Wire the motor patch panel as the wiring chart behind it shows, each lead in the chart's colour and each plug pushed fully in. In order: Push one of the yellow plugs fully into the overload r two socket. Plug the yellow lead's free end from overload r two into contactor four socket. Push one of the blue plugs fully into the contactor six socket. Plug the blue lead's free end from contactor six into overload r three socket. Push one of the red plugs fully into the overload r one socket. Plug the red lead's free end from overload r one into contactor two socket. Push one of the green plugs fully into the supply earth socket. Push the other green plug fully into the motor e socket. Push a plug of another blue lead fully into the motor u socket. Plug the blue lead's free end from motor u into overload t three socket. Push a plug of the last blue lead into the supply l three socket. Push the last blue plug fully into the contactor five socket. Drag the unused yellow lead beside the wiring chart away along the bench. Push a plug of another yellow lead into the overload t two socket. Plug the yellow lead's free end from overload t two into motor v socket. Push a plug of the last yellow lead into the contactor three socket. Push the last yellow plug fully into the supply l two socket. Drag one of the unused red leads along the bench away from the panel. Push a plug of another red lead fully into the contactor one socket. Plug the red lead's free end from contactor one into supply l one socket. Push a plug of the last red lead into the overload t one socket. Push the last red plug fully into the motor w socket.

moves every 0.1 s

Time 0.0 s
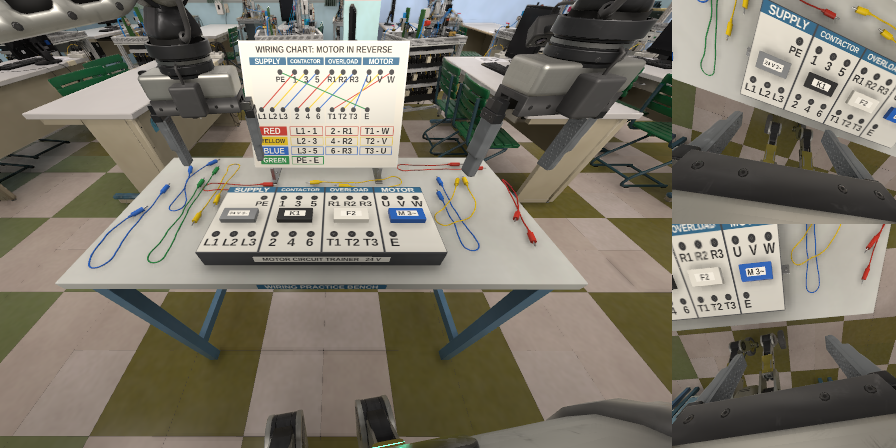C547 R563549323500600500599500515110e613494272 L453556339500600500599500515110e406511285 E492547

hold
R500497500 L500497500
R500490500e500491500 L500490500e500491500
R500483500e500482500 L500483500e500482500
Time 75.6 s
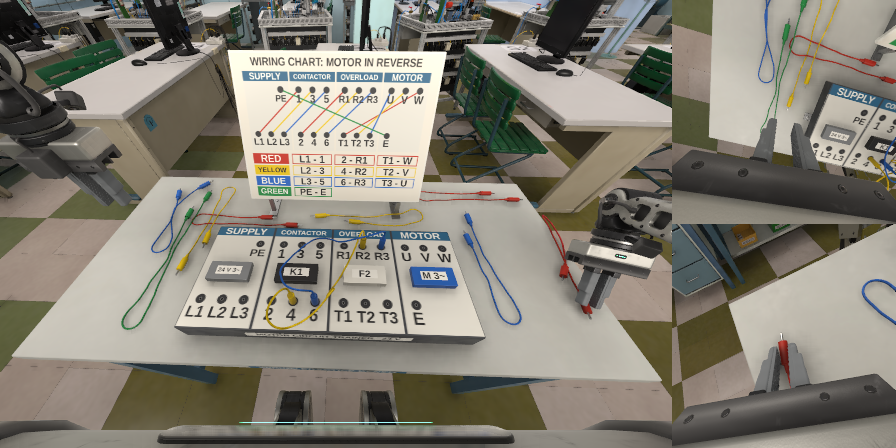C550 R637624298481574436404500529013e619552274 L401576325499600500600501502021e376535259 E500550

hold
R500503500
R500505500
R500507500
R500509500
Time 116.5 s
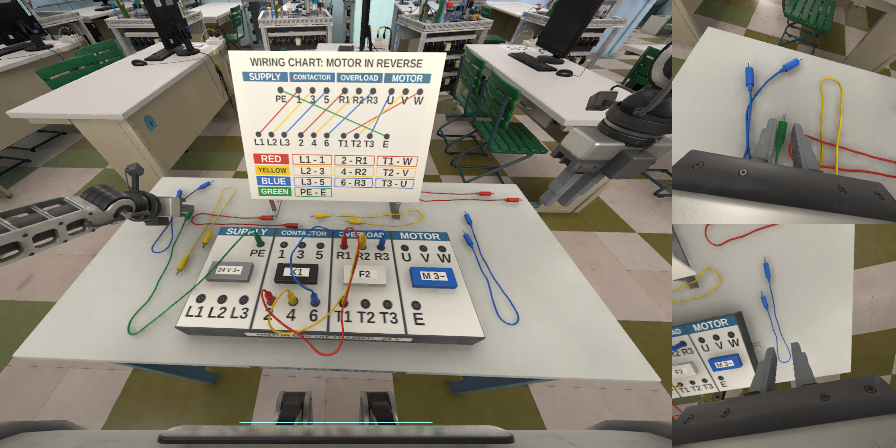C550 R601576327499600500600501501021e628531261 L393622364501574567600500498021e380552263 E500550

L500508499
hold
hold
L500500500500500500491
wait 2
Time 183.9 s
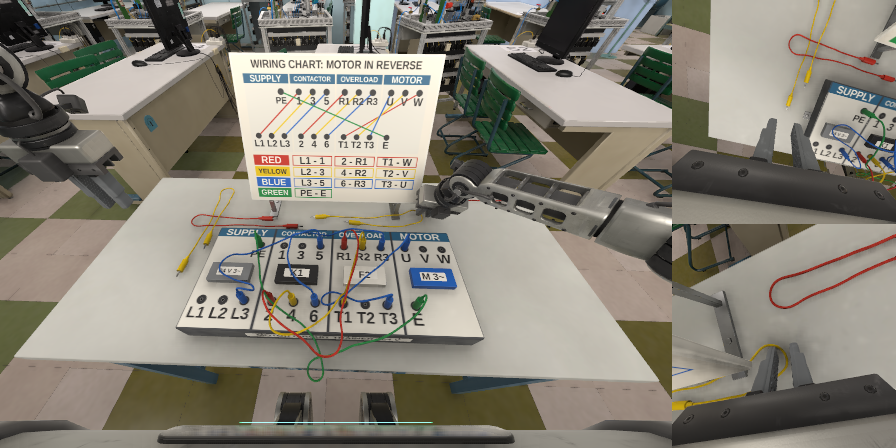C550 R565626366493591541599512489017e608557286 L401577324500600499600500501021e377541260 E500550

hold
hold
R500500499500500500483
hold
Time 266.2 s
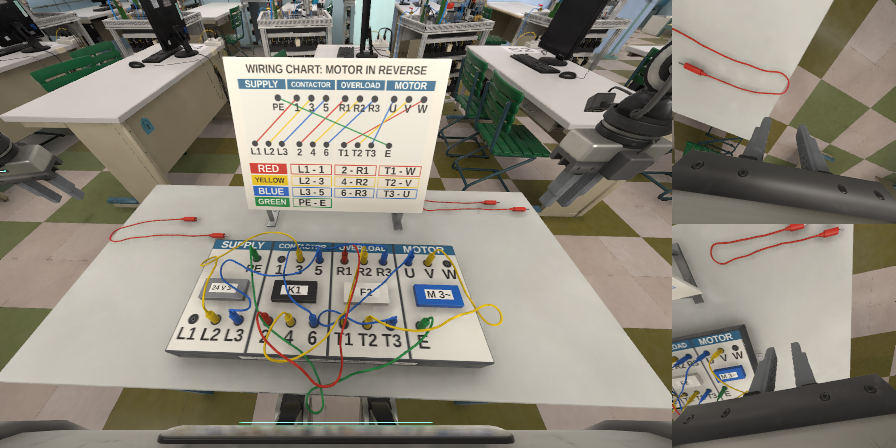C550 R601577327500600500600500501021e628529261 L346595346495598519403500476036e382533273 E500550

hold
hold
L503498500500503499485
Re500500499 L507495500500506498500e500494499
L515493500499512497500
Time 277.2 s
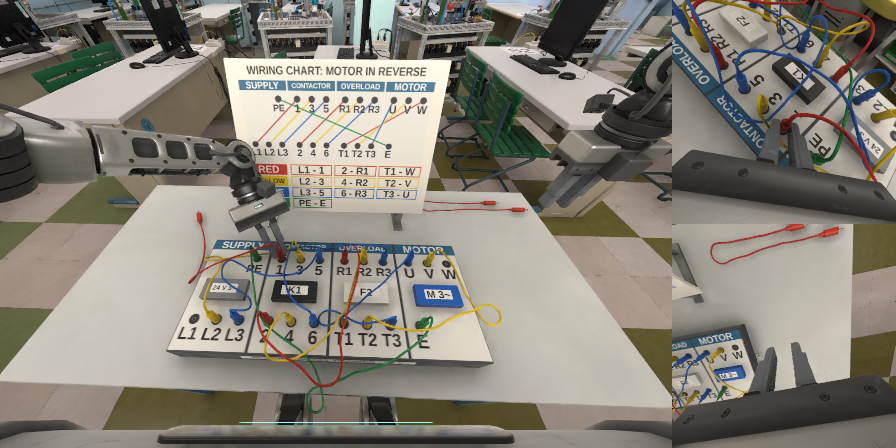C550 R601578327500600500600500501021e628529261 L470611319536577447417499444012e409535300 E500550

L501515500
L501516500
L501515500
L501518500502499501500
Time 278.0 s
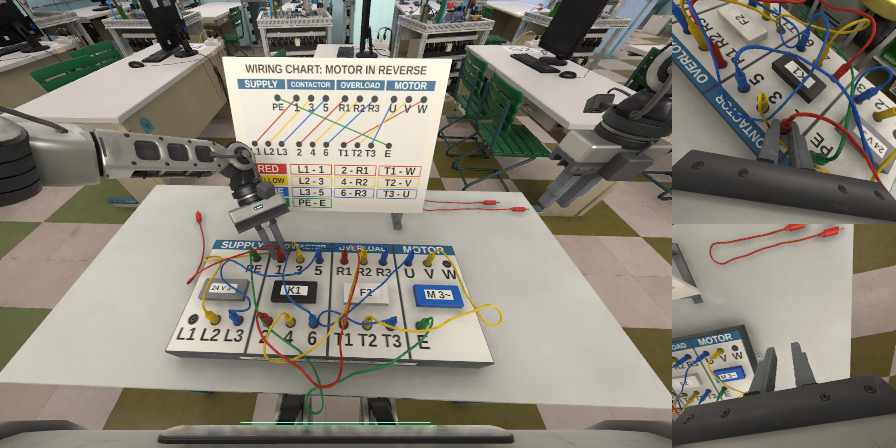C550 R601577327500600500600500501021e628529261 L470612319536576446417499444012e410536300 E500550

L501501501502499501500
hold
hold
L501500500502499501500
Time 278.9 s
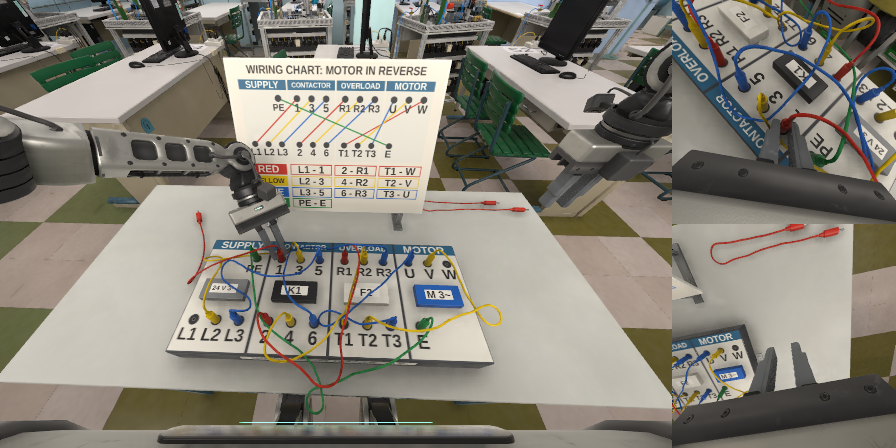C550 R601577327500600500600500501021e628529261 L470612319536578448418500443012e409535299 E500550

hold
hold
hold
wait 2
L498497502
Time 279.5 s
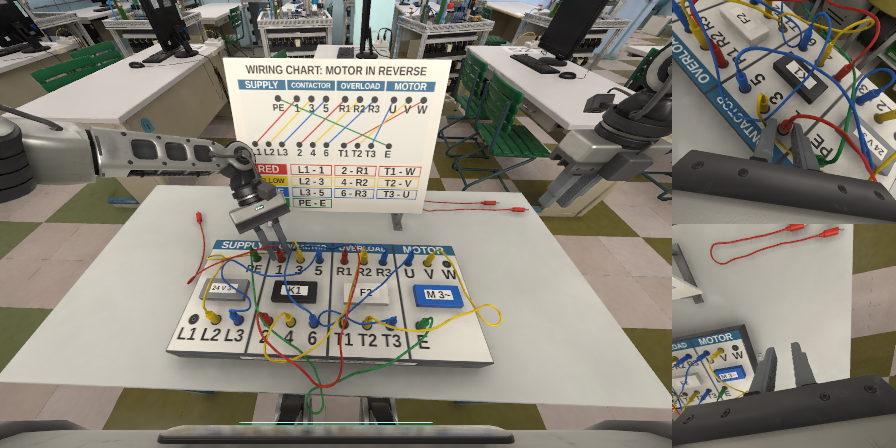C550 R601577327500600500600500501021e628529261 L471611319536578448418500443021e409535299 E500550

L496493505
L492485510502500501500
L488478514504500502500
L482470517508501504500
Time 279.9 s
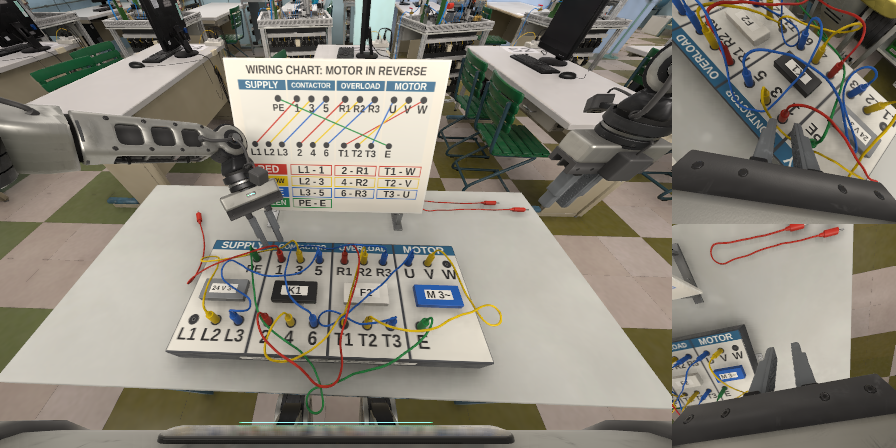C550 R601578327500600500600500501021e628529261 L466604324534581451418500443021e408531299 E500550

L476467518513501507500
L467469520520501511500
L459476522524501513500
L451485524525502514500
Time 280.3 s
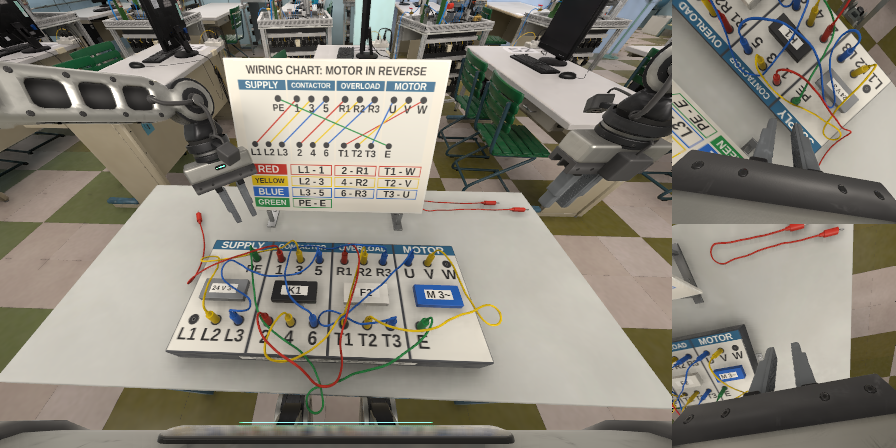C550 R601578327500600500600500501021e628529261 L451592332519596478417503445021e400519292 E500550

L447493526525502515500
L444498527526501515500
L444501527526502516500e477501475
L445506526526502516500e477512476
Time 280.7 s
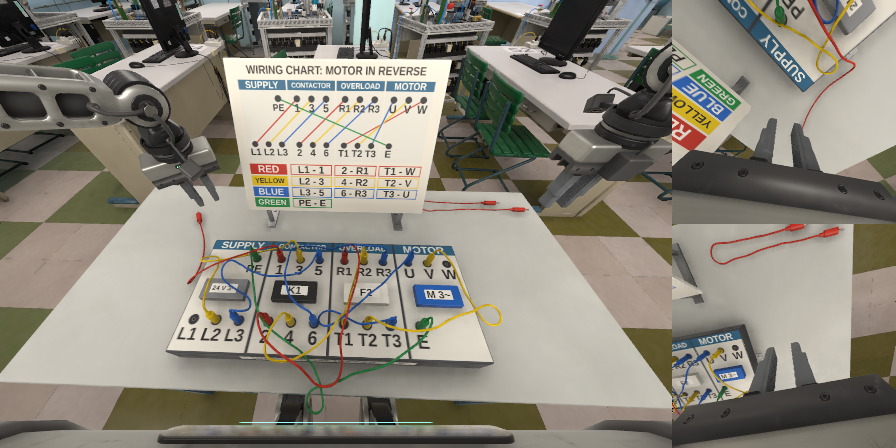C550 R601578327500600500600500501021e628529261 L427591343496599515414504449021e390515281 E500550

L449512526525501516500e479522479
L454522523525501517500e483525483
L461530520524501516500e488527488
L470535515520501514500e494530496
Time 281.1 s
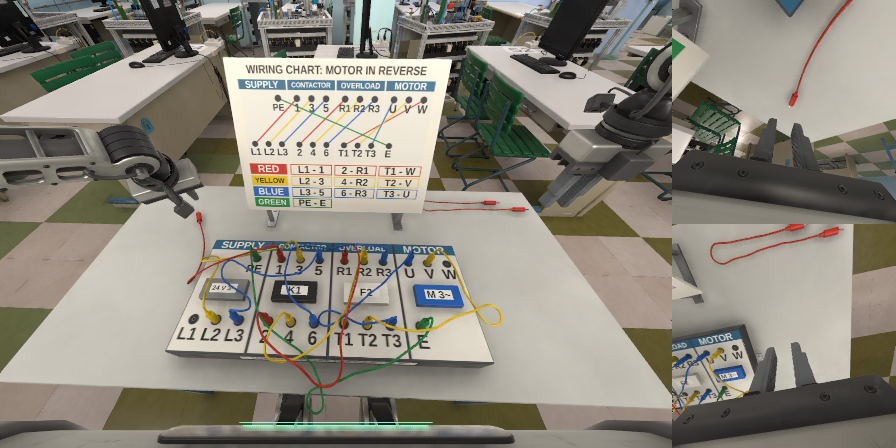C550 R601577327500600500600500501021e628529261 L411599352477587544413502451021e383525273 E500550

L478536511516501511500e499527502
L488531507510501506500e502516505
L495524503505501503500e504512505
L499514501
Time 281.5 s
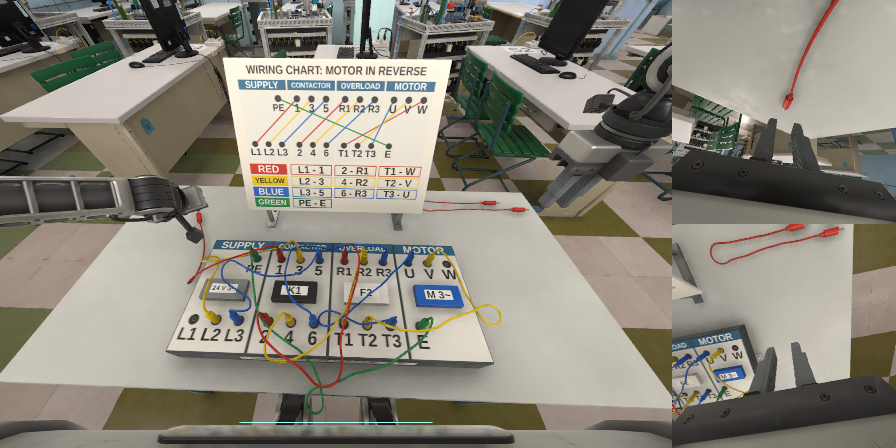C550 R601578327500600500600500501021e628529261 L404613355469575558412500452021e383533274 E500550

L500507499
L500502500
hold
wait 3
L498504503
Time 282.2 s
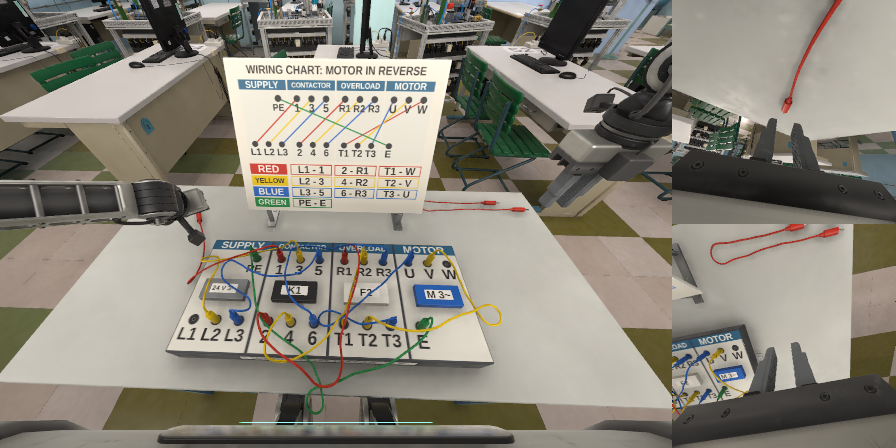C550 R601577327500600500600500501021e628529261 L404614355469575558412500452021e384534275 E500550

L496508506
L493515511500501500500
L492519514500502500500
L493521511
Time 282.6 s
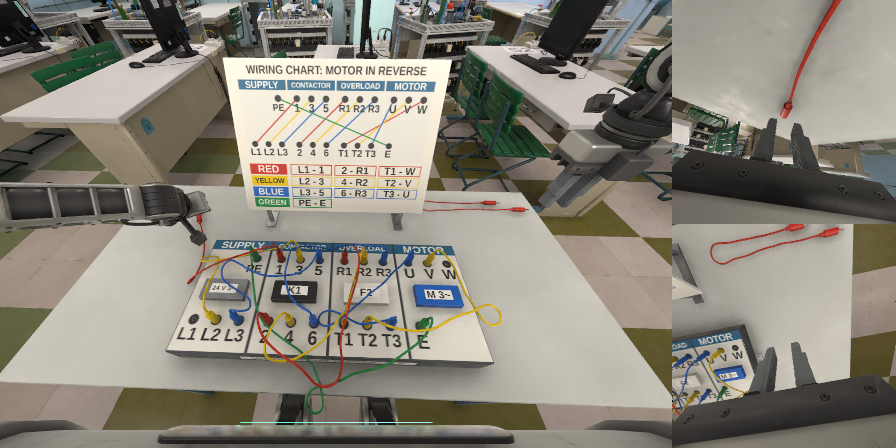C550 R601577327500600500600500501021e628529261 L402620359469575558412500453021e386537278 E500550

L496518507500501500500
L498512504
L500506502
hold
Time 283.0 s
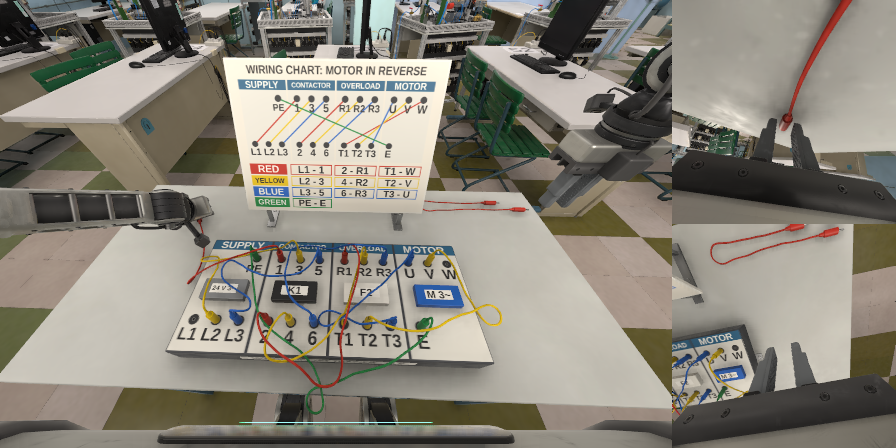C550 R601577327500600500600500501021e628529261 L401625361470575558411500454021e387540280 E500550

hold
L499500500500500500491
hold
hold
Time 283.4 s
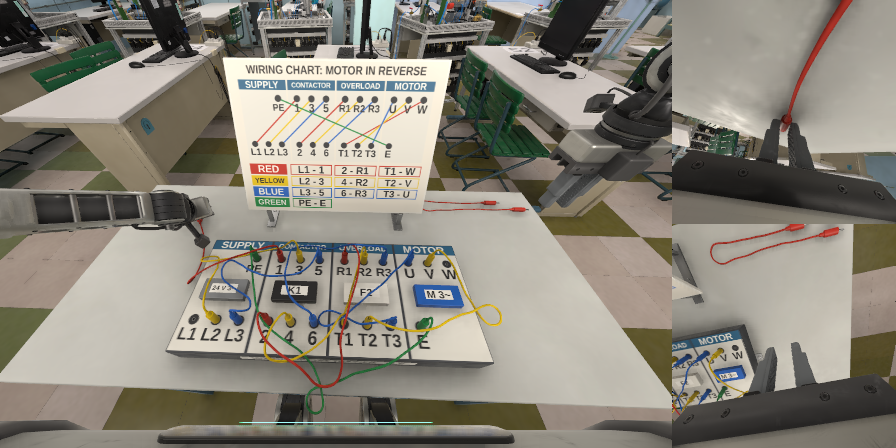C550 R601577327500600500600500501021e628529261 L400625361470575558411500454013e387540280 E500550

L500500500500500500497
hold
L500503500
L500505500500500500496
L500507500500500500509
L500509500
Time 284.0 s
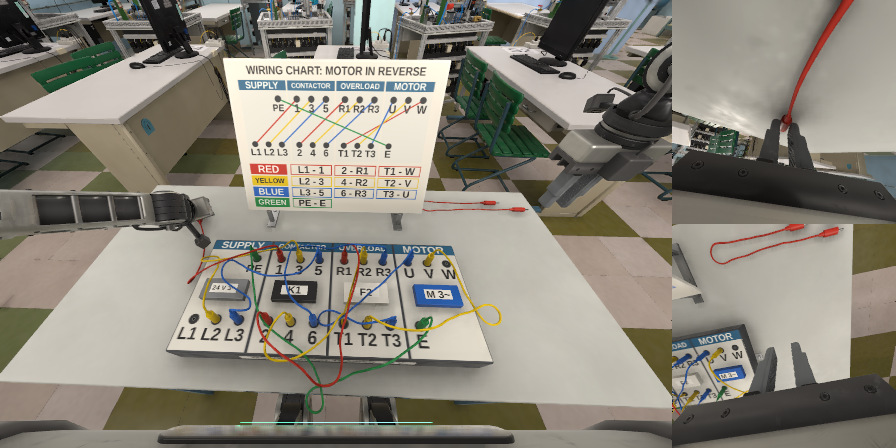C550 R601577327500600500600500501021e628529261 L400626361470575559411500454014e387540280 E500550

hold
L500505499499500500490
L500505499499500500493
hold
hold
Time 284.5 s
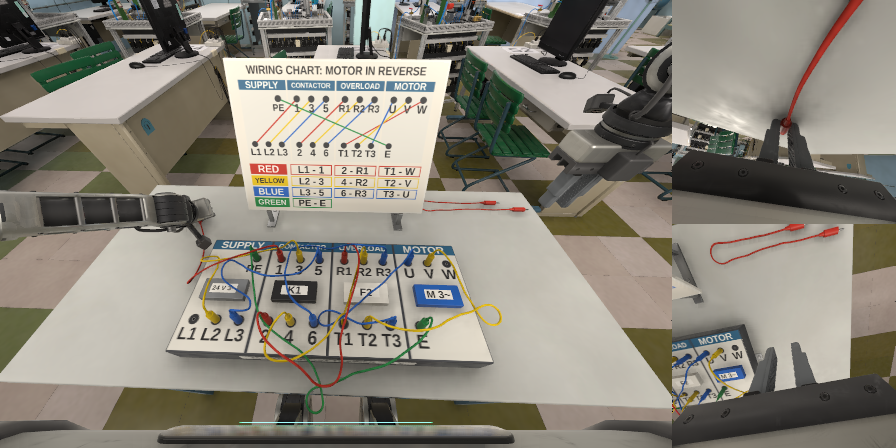C550 R601578327500600500600500501021e628529261 L400627361469575559411500454012e388541280 E500550

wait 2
L500502499
L500498499e500495501
L501490497498500498500e496489496
L503479494497500496500e492485491
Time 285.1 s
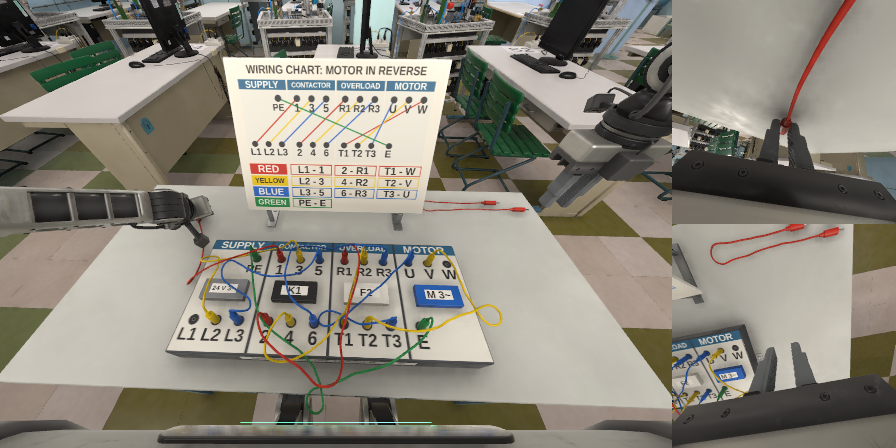C550 R601578327500600500600500501021e628529261 L401624360471577557411501454012e387539280 E500550

L505471489494499492500e487481484
Re500503500 L508465484492498489500e486478481
L511461477488497485500
L514459470485497481500
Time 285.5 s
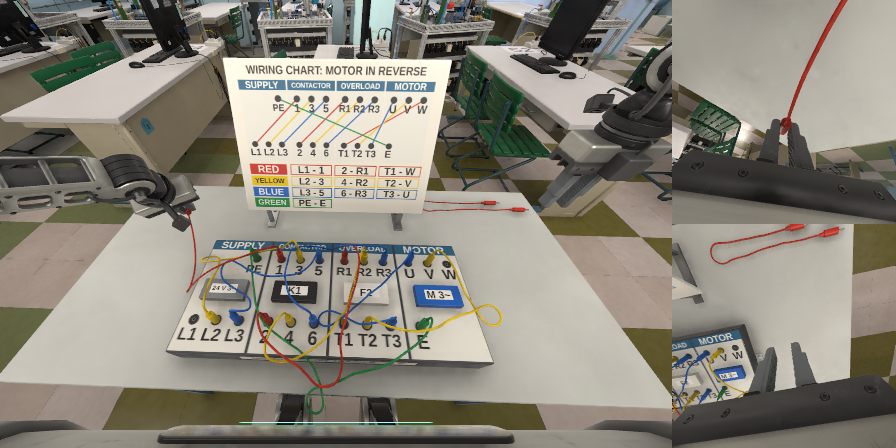C550 R601578327500600500600500501021e628530261 L404609352484588545414510450012e382530272 E500550

L516460465482496479500
L518463461480496479500
L521470456479496479500
L522477452478495479500
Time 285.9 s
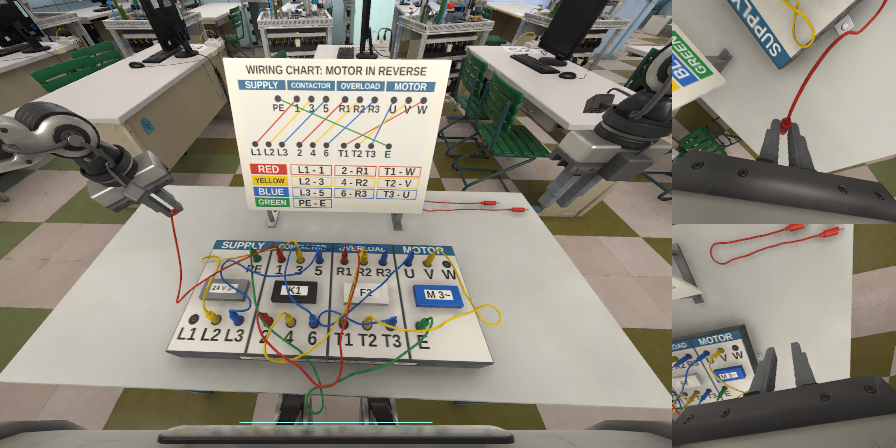C550 R601578327500600500600500501021e628530261 L411595338508597523421520442012e377527261 E500550

L523486447477495481500
L524492444476495482500
L525496441475495482500
L524499441475495483500
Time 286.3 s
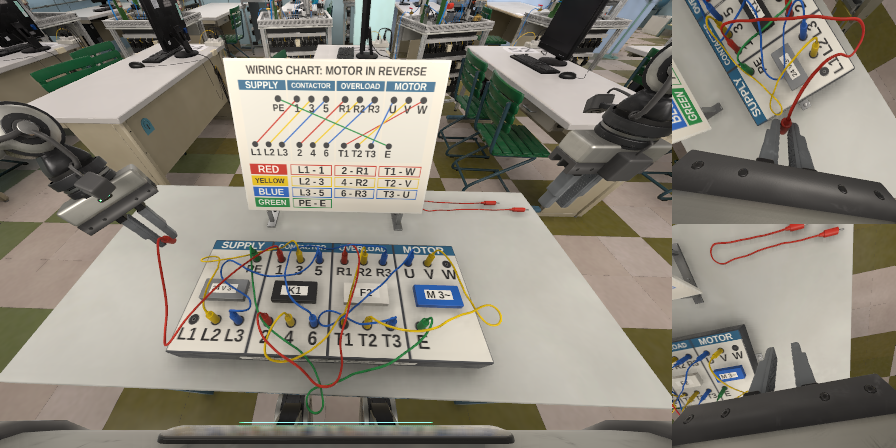C550 R601578327500600500600500501021e628530261 L422591315534594492431519430012e374529253 E500550

L523503444475496484500
L521509448475497486500
L518516456477498488500e500504497
L514521465481498491500e500503503
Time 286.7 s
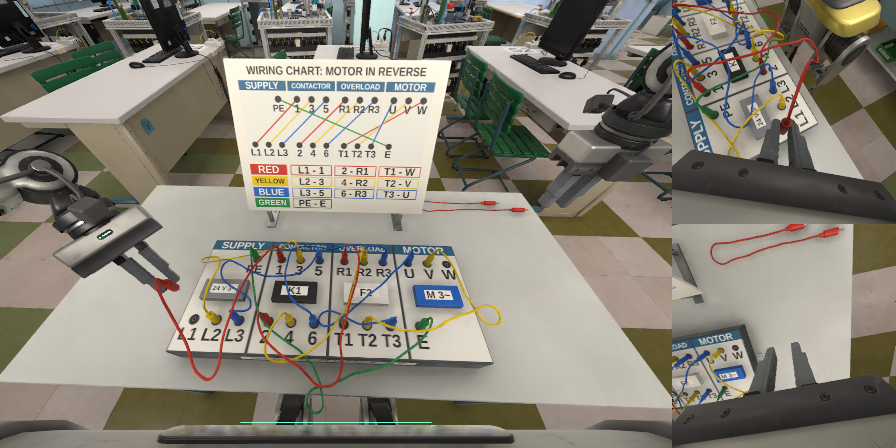C550 R601578327500600500600500501021e628530261 L432596291555575462438506422012e373533249 E500550

L509524476486498494500
L505525485491499496500
L502522493496500498500
L501516498498500499500
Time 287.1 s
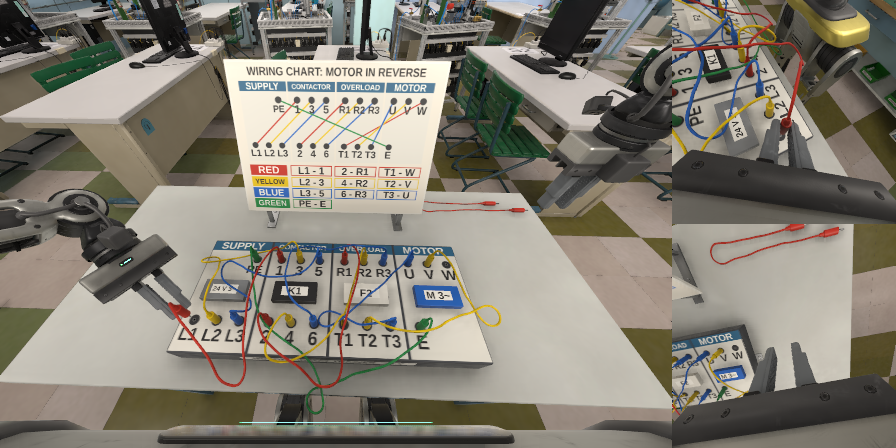C550 R601578327500600500600500501021e628530261 L434606286559567455439500421012e374534252 E500550

L500510500
hold
hold
L500500501
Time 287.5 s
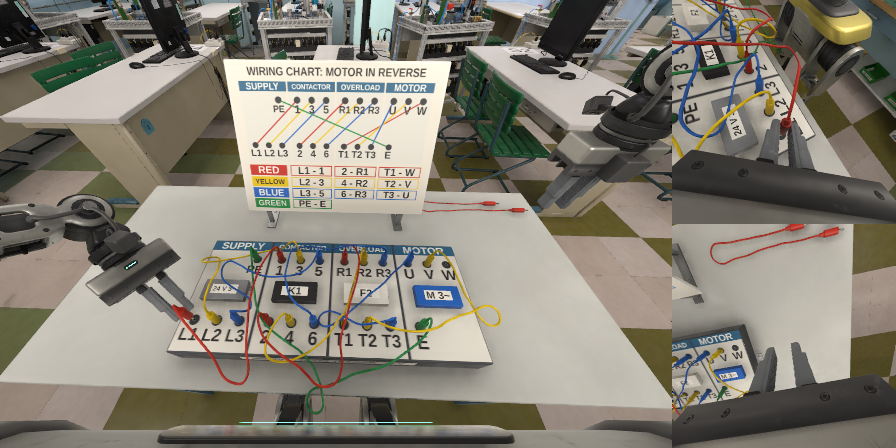C550 R601578327500600500600500501021e628530261 L434607286559566454439500420012e375535254 E500550

hold
hold
hold
L500501499501500500500
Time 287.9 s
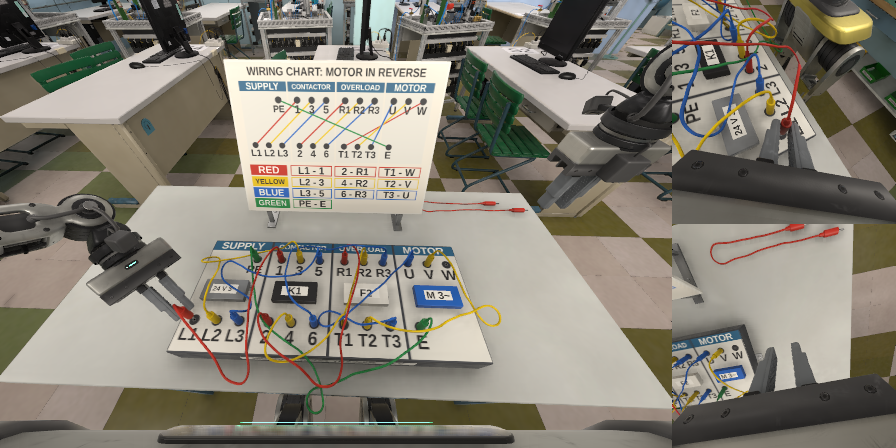C550 R601578327500600500600500501021e628530261 L434607286559566455439500420012e375535254 E500550

L500502499501500501500
L500503499501500501500
L500504500
L500505500
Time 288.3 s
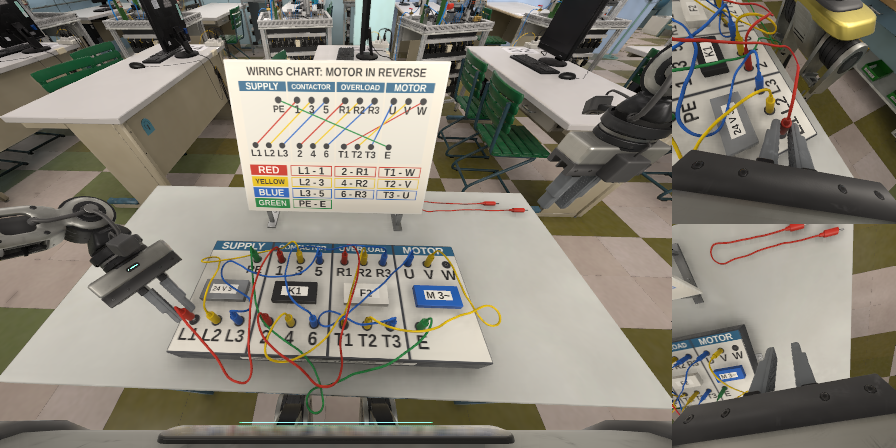C550 R601578327500600500600500501021e628530261 L434609286559568456439500421012e375535254 E500550

L500506500
L500506500
L500507500
L500508500
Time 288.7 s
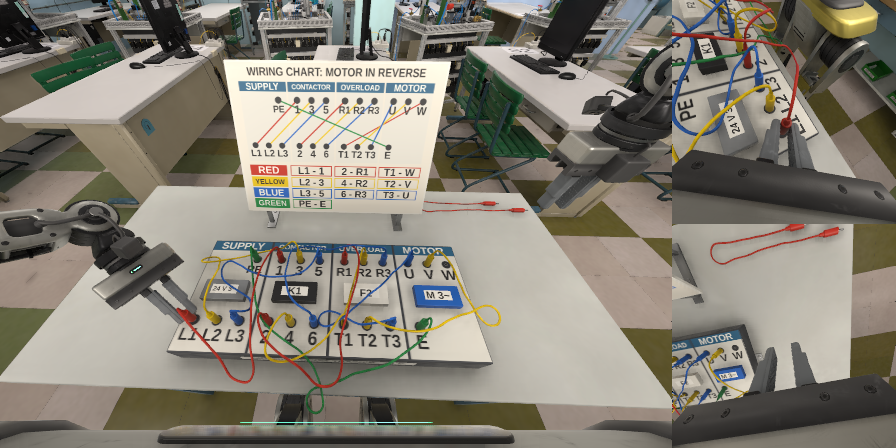C550 R601578327500600500600500501021e628530261 L434611286559567455439500421012e375536255 E500550

L500509500
L500509500
L500511500
L500513500
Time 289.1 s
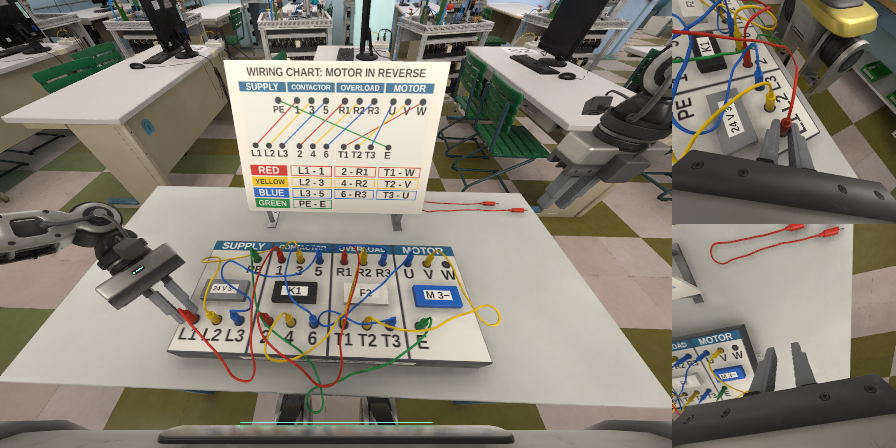C550 R601578327500600500600500501021e628530261 L434612286559566455439500421012e375536256 E500550

L500514500
L500514500
L500515500
L500518500
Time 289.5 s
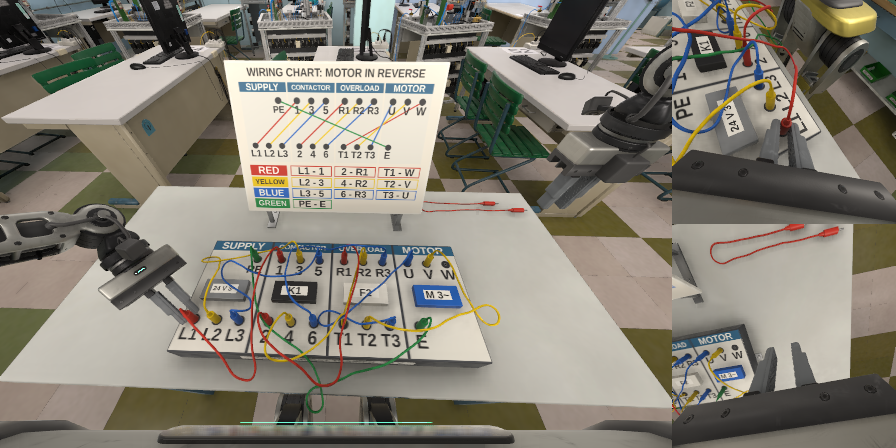C550 R601578328500600500600500501021e628530262 L434613286560565454439501421013e375537258 E500550

L499501501500500500500
hold
hold
hold
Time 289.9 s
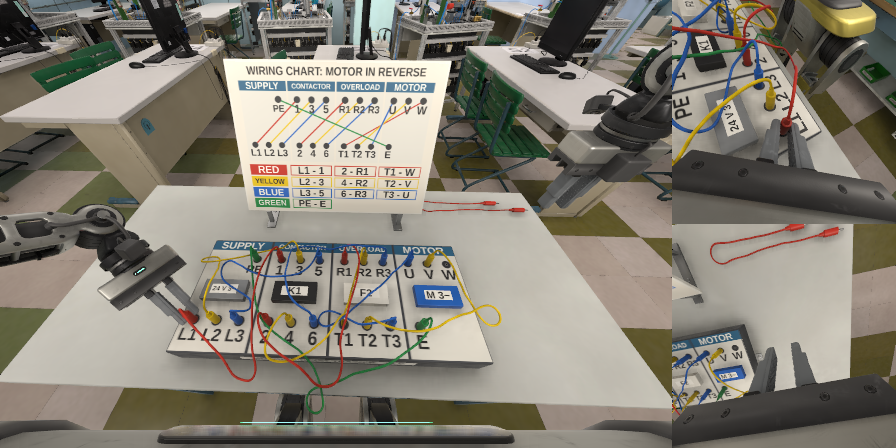C550 R601578327500600500600500501021e628530261 L434613286560565454439501421012e375537257 E500550

hold
hold
L499498501
hold
L499497501
hold
hold
L500500500
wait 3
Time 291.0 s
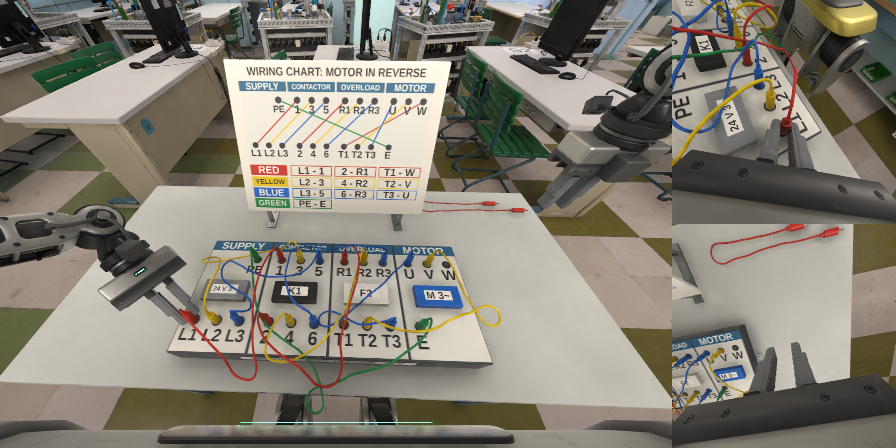C550 R601578327500600500600500501021e628530261 L434613285560565454439501421012e375537257 E500550

L500500500500500500510
L500500500500500500509
hold
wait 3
L498496502
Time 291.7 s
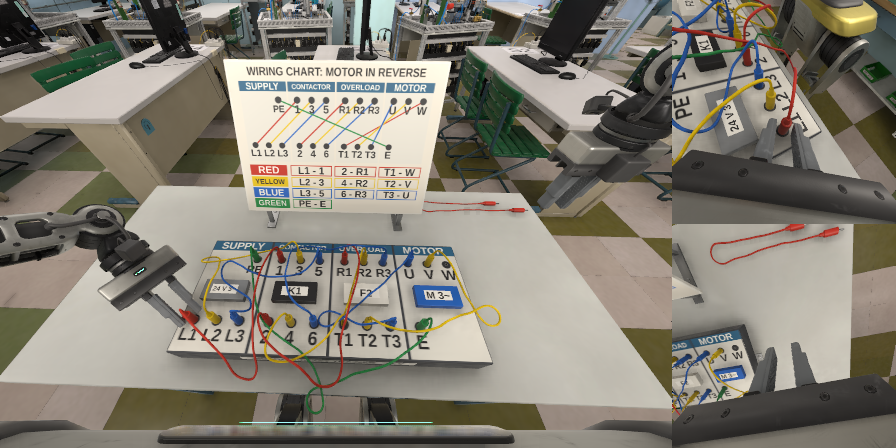C550 R601578327500600500600500501021e628530261 L434613286560565454439501421021e375537257 E500550

L495491504
L492486507501501500500
L489483509503502499500
L488481510506506497500
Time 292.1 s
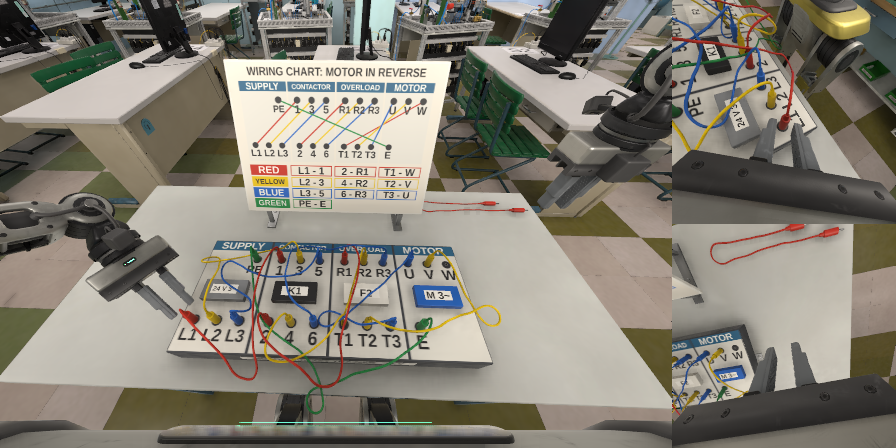C550 R601578327500600500600500501021e628530261 L432608288560566454438502422021e375535255 E500550

L488481510510510496500
L491485509515515494500
L493488508519519492500
L494490507521521492500
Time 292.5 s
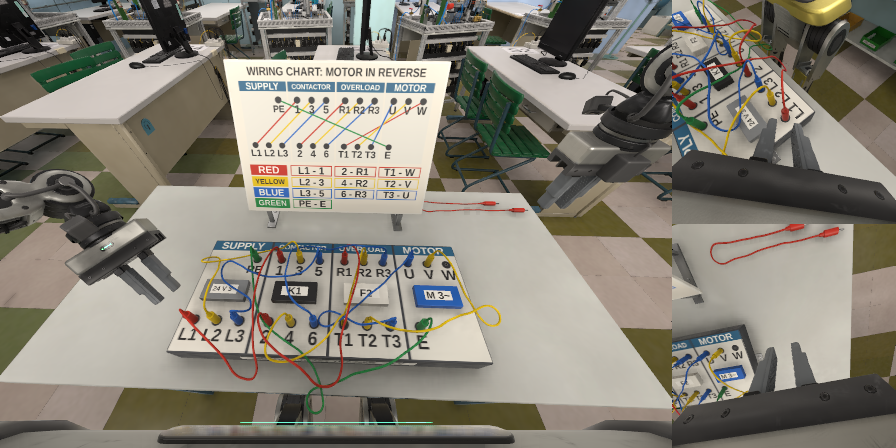C550 R601578327500600500600500501021e628530261 L427601292557569456426519435021e374534253 E500550

L495491507521522492500
L495491507520523492500
L495491507520524493500
L495491507520524493500
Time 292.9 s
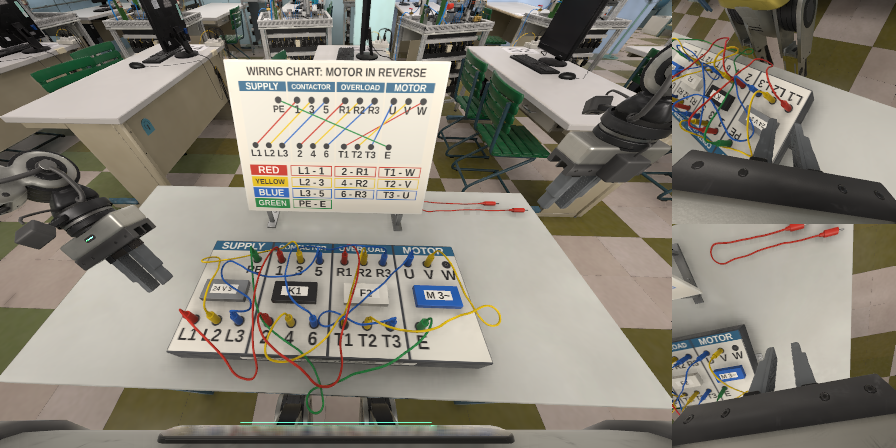C550 R601578327500600500600500501021e628530261 L425597295552576460414543472021e374533251 E500550

L495491507519524493500
L495491507519525494500
L495491507518526494500
L494491507518526494500
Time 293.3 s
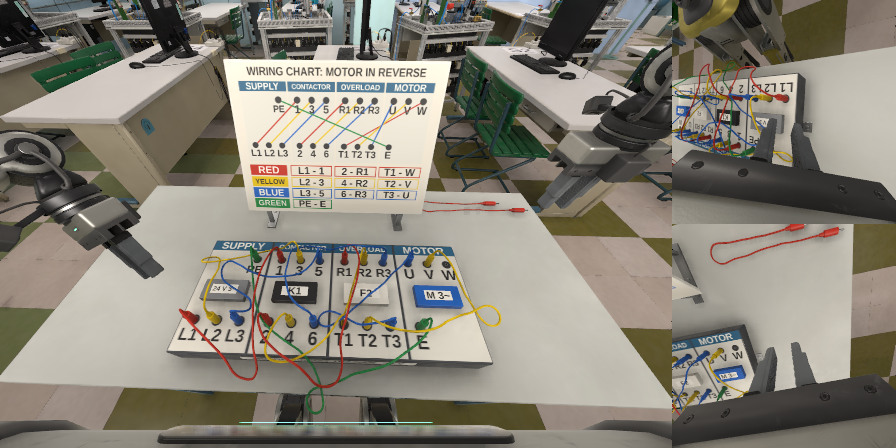C550 R601578327500600500600500501021e628530261 L422593298544583466418553523021e374533250 E500550

L493492508517526495500
L493494509517527495500
L493496510516528496500
L492496510515528496500
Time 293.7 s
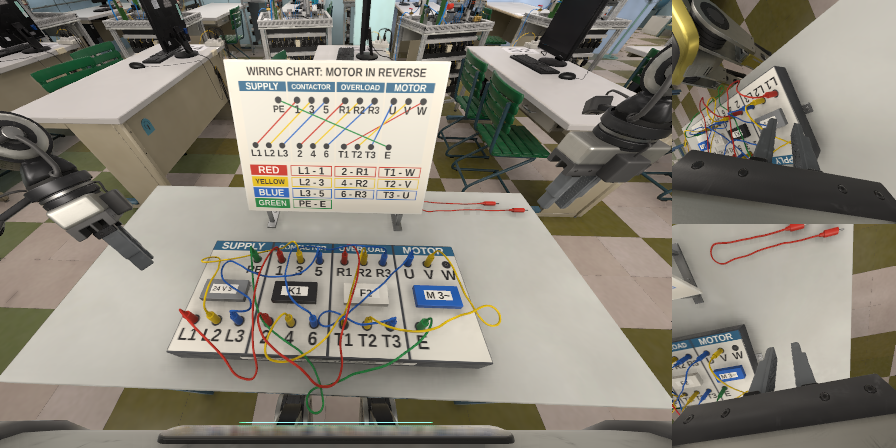C550 R601578327500600500600500501021e628530261 L419590302538588471440547565021e374532250 E500550

Re499500500 L492497511515528496500e501495503
L492497511515528497500
L492497511514528498500
L492497510513529498500
